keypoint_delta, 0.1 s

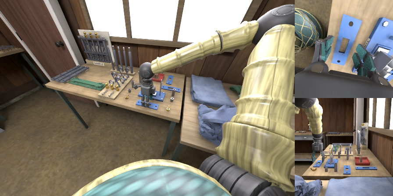R -2 478 489, 0 100 0, 32 0 95, 68. Base. Head -21 42. Camera 513, 0 67 74, 100 0 0

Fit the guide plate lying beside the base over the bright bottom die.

R500515500 B500500500
